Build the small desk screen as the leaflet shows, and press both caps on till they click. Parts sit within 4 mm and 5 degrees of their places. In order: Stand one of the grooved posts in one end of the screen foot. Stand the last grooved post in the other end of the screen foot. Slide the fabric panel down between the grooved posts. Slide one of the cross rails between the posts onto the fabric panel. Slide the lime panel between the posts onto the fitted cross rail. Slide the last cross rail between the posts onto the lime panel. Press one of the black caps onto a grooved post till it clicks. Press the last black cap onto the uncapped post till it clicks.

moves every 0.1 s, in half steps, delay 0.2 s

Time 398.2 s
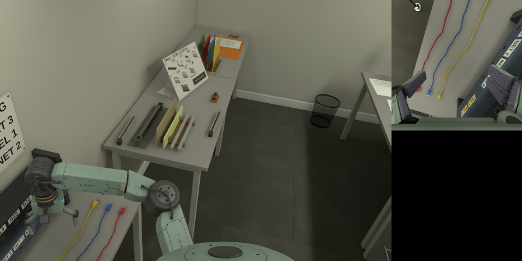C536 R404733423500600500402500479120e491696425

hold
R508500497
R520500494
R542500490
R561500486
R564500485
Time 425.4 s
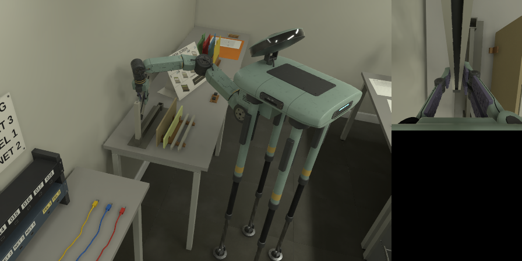C536 R446756674509594532598498479024e529696676

R540468558540500490500e515488507
R539468555539500491500e515486505
R539468555541502492500
R539468555541502492500
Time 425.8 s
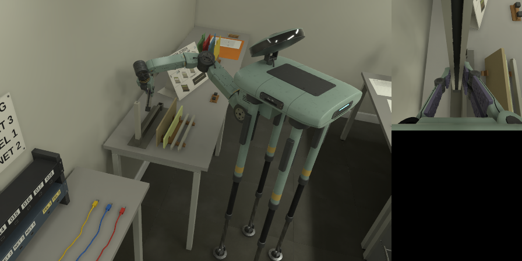C536 R453750686514581556597498478024e532692676

R539474555539502491500
R538484552537500491500
R529510542530500492500
R522534530522500495500
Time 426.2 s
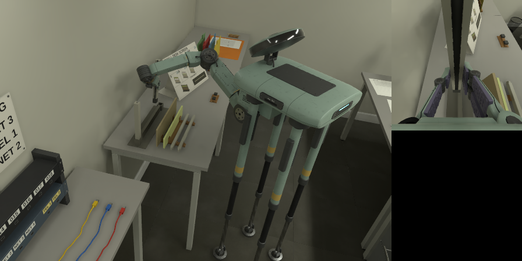C536 R461744698519562577597500476024e535687676

R510546516
R505540504
R501524498500500500500
hold
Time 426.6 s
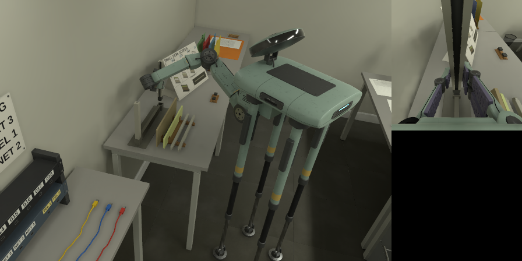C536 R465750703520550584597500476024e534690677

hold
R500498500
hold
hold
R500506500
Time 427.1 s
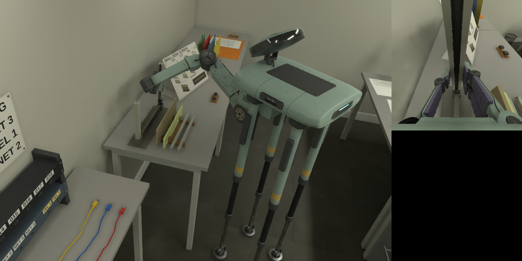C536 R465752703520550584597500476024e534691677

R500514500
R500520500
R500522500
R500524500
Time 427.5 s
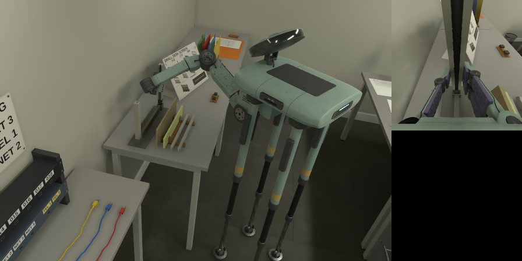C536 R465755703520550584597500476024e533692678

R500526500
R500530500
R500534500
R500532500
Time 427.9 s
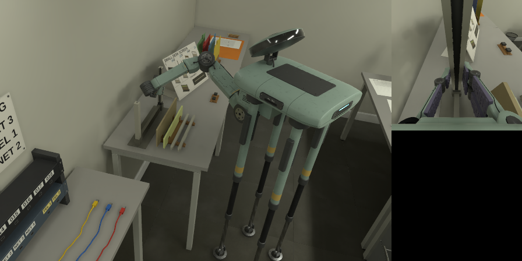C536 R465760703520550584597500476024e532695678

R500524500
R500514500
hold
hold
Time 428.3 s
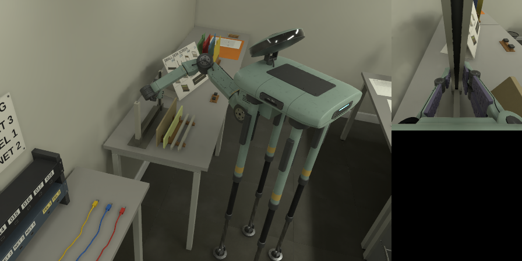C536 R465766703520550584597500476024e530698679

hold
R500500500500502500522
hold
hold
hold
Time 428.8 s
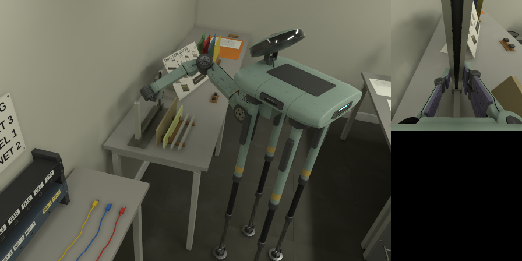C536 R465766703521551584597500476028e530698679

hold
hold
R499496493
R496488480
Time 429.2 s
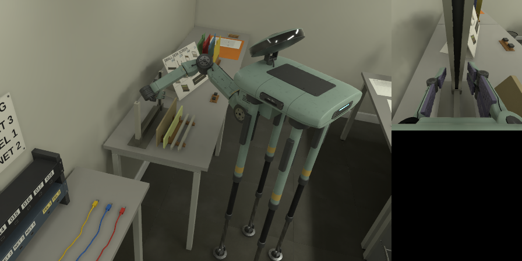C536 R465766703521550584597500476046e530698679

R491474456
R488460431495500502500
R492456417485500504486
R507464422473500507500
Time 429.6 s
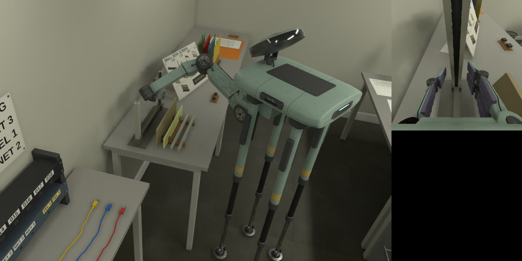C536 R464761695521552583597500476046e529696676

R517474433465500510500
R524482443460500510500
R525486450461500509500
R525490450461500509500e543504540
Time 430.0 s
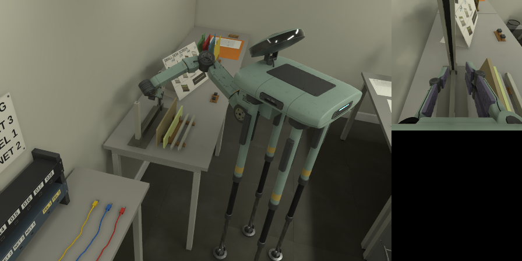C536 R466755681517570570597501476032e534690678

R525488450460502510500e543518546
R527488451458502510500e543522546
R527488451460500510500
R524490452460500510500
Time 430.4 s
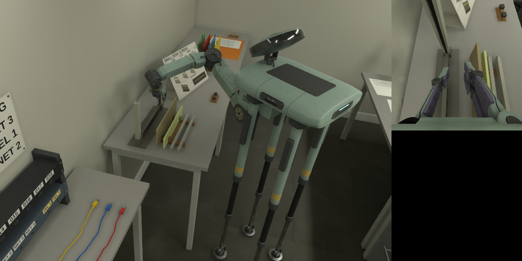C536 R472752670511587548597501476032e543692686

R525494450458502510500
R525498450458502510500
R524506452461500509500
R524516452463500509500
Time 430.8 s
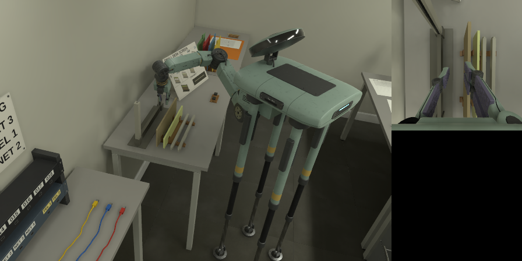C536 R476751661506597525597501475032e551695693

R517526462471500506500
R510532478480500504500
R504528491
R501516498
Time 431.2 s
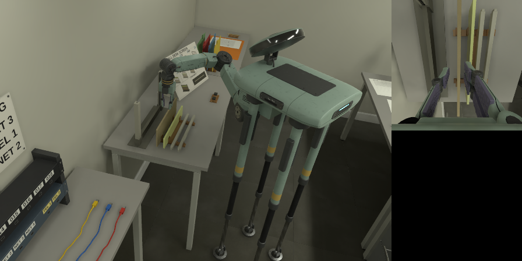C536 R480754653500600503597501476032e557703699

hold
hold
hold
R500512500
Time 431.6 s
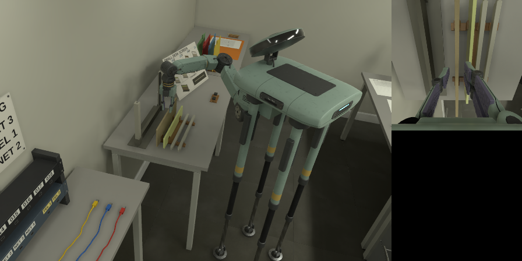C536 R481757652499600500597501476032e557704699

R500528500
R500544500
R500556500
R501560503
R501560503498500499500e498536510
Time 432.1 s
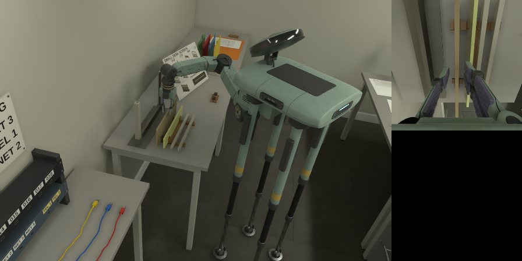C536 R481765652500600501597500476032e557707700

R502550501
R500536500
R498518499
hold
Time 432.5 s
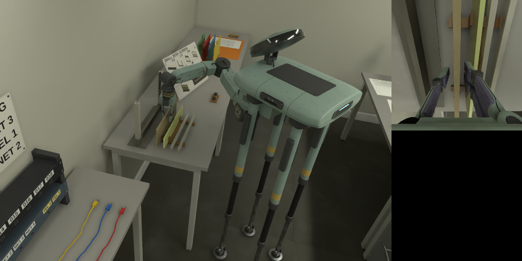C536 R481775652500600500597500476032e556713702

hold
R502500501500500500468
hold
R500500500
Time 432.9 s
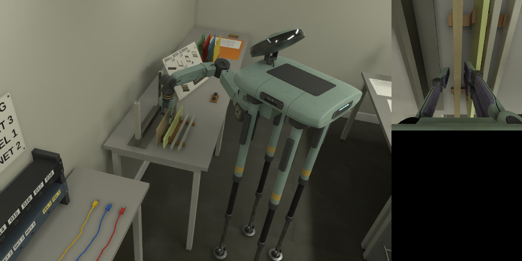C536 R481776652500600500597500476031e556713702

hold
hold
hold
hold
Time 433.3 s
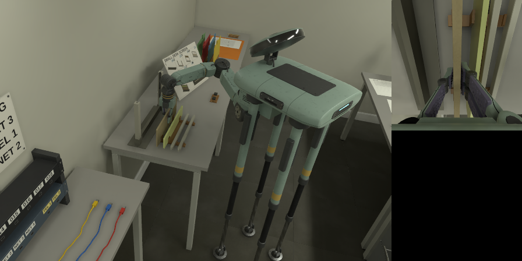C536 R481777652500600500597500476009e556713702

hold
hold
hold
R500486500
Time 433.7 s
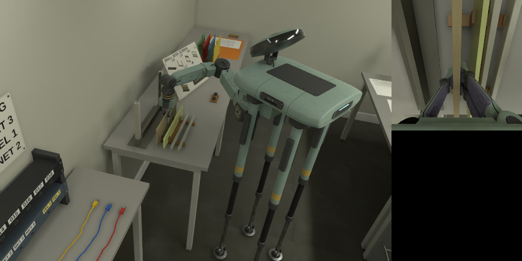C536 R481777652500600500597500476008e556713702

R500468500
R500436500
R500412500
R492394503
R482392505
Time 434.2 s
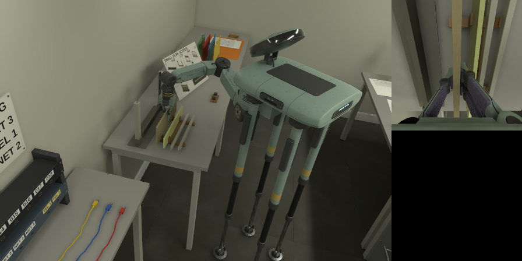C536 R481768652500600500597500476008e557708701

R472394509e480460476
R464396512e473464472
R458394514
R456394515
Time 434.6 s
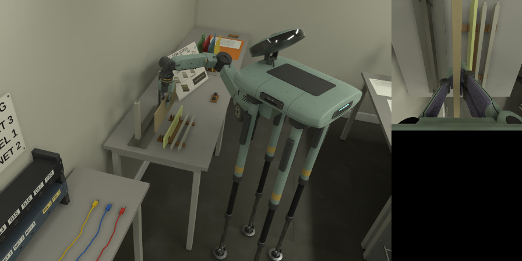C536 R476744654500600499597500476008e554699696

R458398516
R458398514502498501500
R460402515
R464410512
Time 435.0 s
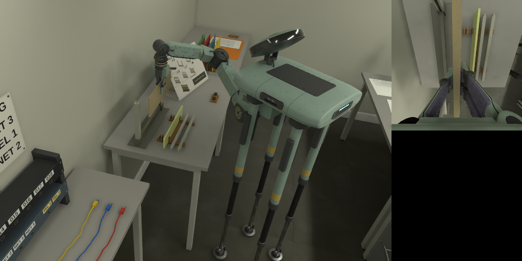C536 R468725657501600499597499476008e547690687

R472432509
R482456505
R492480503
hold
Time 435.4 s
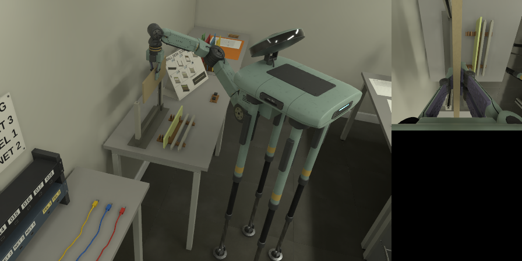C536 R461708659500600500597500477008e540685678

hold
hold
hold
R489500504
R477500507
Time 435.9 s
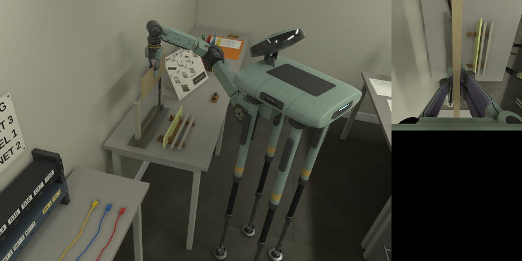C536 R461707659500600500597500476008e540684678

R470502508499502502500
R471504506
R482510505
R493516501500500500500
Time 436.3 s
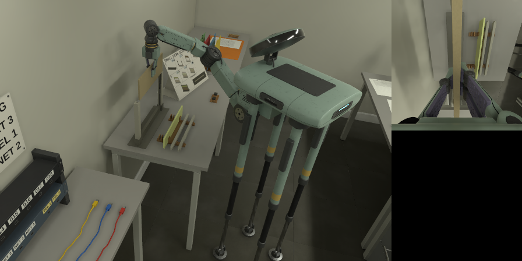C536 R456707661500600500597500476008e536685675

R499522502
R500522500
R500532500
R500548500
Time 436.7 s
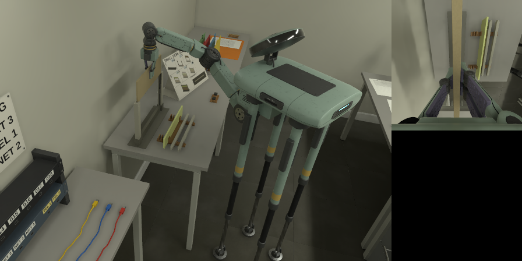C536 R455711661500600500597500476008e536687677

R500570500
R500586500e508542536
R500594500
R500594500
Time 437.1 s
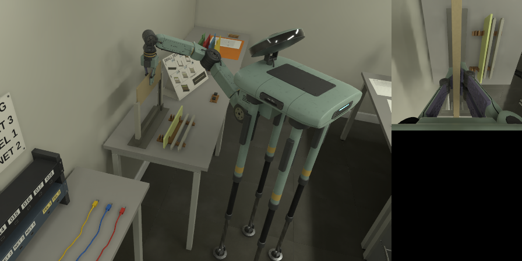C536 R454727661500600500597500476008e537693682

R500594500
R500596500
R500596500
R500592500
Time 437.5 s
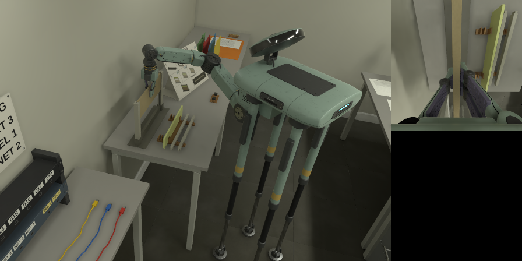C536 R454745661500600500597500476008e539702688

R500588500
R500576500
R500554500
R500532500
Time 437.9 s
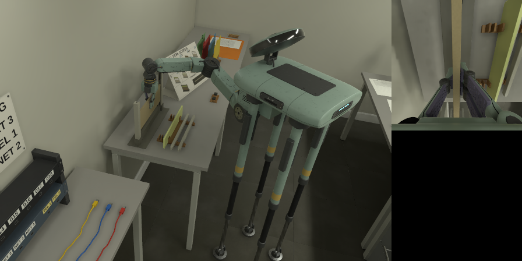C536 R454763661500600499597500476008e539710692

R500514500
hold
hold
R500502500500500500523
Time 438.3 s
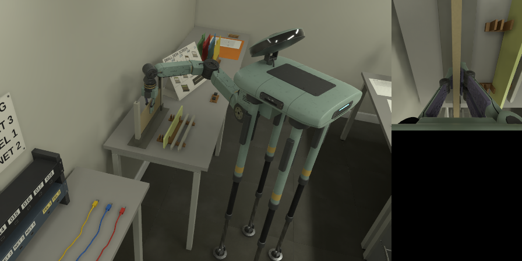C536 R454767661500600500597500476008e539711692

hold
hold
hold
hold
hold
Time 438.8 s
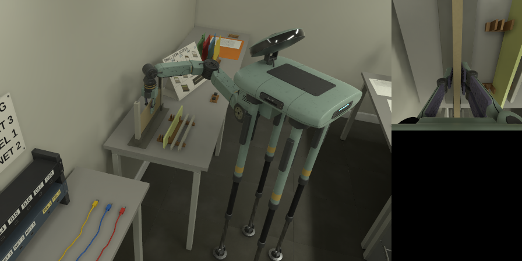C536 R454767661500600500597500476025e539712692

R500492500
R500478500
R500452500
R500422500e499470488
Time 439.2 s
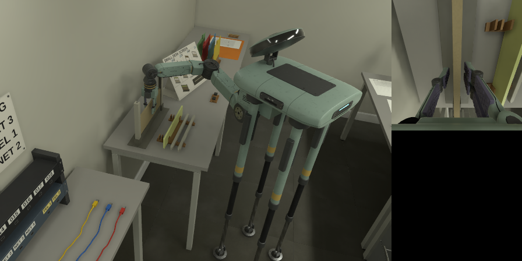C536 R454766661500600500597500476032e539711692

R503398499e500460485
R511390496
R535420490500500500503
R568468481
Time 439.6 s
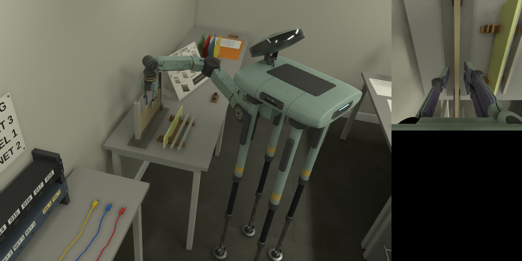C536 R455750661499600500597500476032e540703689

R593518474
R598548472
R597562471
R597564471e565526536
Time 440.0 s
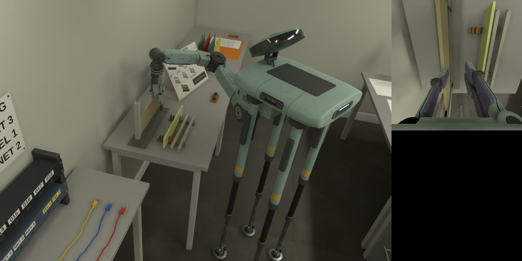C536 R469745657499600500597501476035e552700696

R597564471e562528533
R597564471e560526527
R597566471e558524522
R592570472e558528522
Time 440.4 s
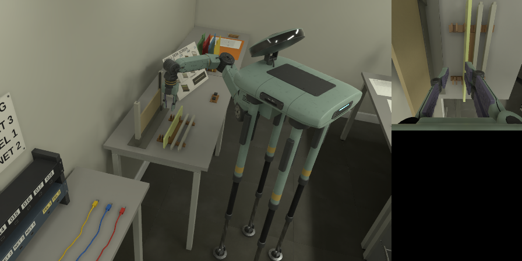C536 R488758651499600500597501476035e565705702

R584576475e549530518
R572582478e537532515
R549574485e522530510
R528558491e510526507
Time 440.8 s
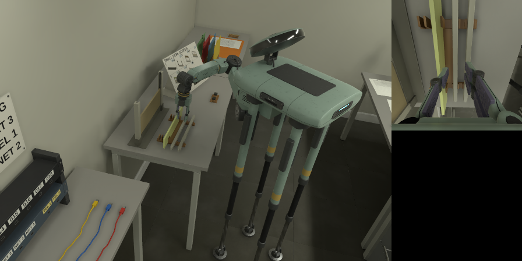C536 R506772646499600500597501476035e575711706

R510534498
hold
hold
hold
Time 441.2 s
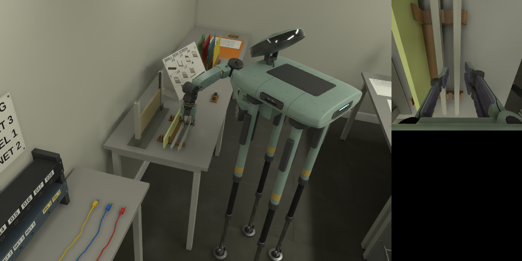C536 R511783645499600499597500476035e577714707

hold
R498516499502500501500
R500532500
R500540500
R499536502501500498500
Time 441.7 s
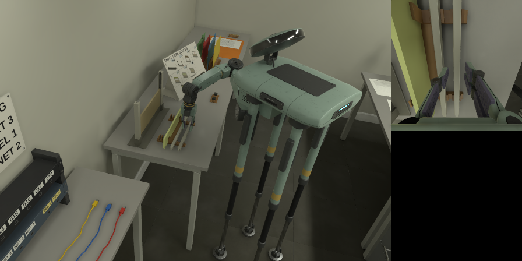C536 R511784645499600500597501476035e576715707

R500522500
hold
hold
R500500500499500502473
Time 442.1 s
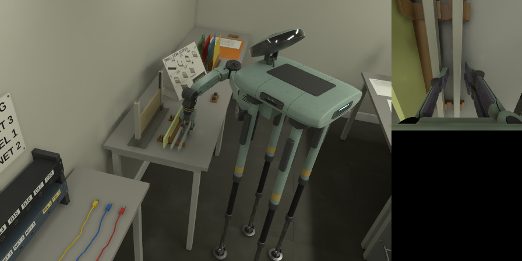C536 R511790645500600501597500476035e575717708

hold
R499500502500500500500
hold
R500500500
